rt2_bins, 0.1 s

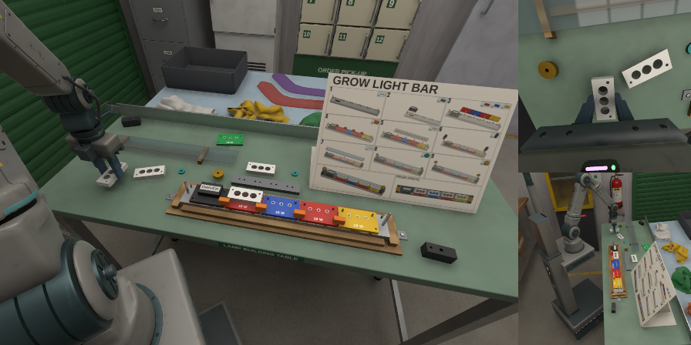R 472 -39 37, 0 0 -100, -65 -76 0, 35. Base. Camera -132 -162 509, 62 -35 -71, -48 -88 1

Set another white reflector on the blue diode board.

0 118 117 142 128 128 140 198 128 128 128
